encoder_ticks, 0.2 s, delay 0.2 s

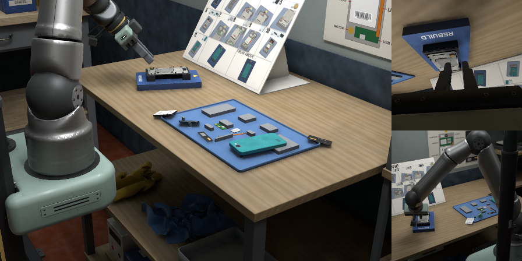R joints -42 19 15 118 -61 54 -55, 421 299 74, 60 -25 -76, 44 90 4, 19. Torso joints 382. Camera -277 -1045 531, 49 76 -42, 84 -54 0
1570,2266,2220,3390,1358,2658,1426,19,382

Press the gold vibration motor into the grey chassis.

1698,2181,2238,3411,1606,2469,1397,19,382
